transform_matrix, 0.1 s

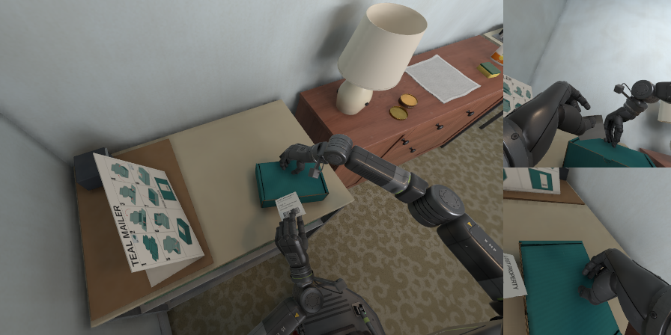R 662 141 890, -3 8 -100, 77 64 2, 22, tips 15 28 124, 21 65 125, 4 65 125, -12 66 121, -28 68 109. L 466 202 974, 92 -38 -8, -30 -56 -77, 8, tips 15 -31 124, 15 -64 125, 7 -44 74, -10 -41 65, -21 -39 59. Base. Camera 299 406 1629, 47 -15 -87, -25 -97 4
right matrix: -0.635 0.772 -0.035 0.662 0.768 0.635 0.081 0.141 0.084 0.025 -0.996 0.890; gripper: 0.022; thumb: 0.015 0.028 0.124; index: 0.021 0.065 0.125; middle: 0.004 0.065 0.125; ring: -0.012 0.066 0.121; little: -0.028 0.068 0.109
left matrix: -0.245 -0.300 0.922 0.466 -0.738 -0.560 -0.378 0.202 0.629 -0.773 -0.084 0.974; gripper: 0.008; thumb: 0.015 -0.031 0.124; index: 0.015 -0.064 0.125; middle: 0.007 -0.044 0.074; ring: -0.010 -0.041 0.065; little: -0.021 -0.039 0.059
base: 0.000 0.000 0.000

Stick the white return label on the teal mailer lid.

right matrix: -0.634 0.772 -0.040 0.662 0.768 0.635 0.078 0.141 0.086 0.019 -0.996 0.887; gripper: 0.025; middle: 0.004 0.070 0.127
left matrix: -0.245 -0.297 0.923 0.467 -0.738 -0.560 -0.376 0.202 0.629 -0.773 -0.082 0.973; thumb: 0.014 -0.031 0.124; index: 0.016 -0.063 0.125; ring: -0.010 -0.041 0.066; little: -0.022 -0.039 0.058
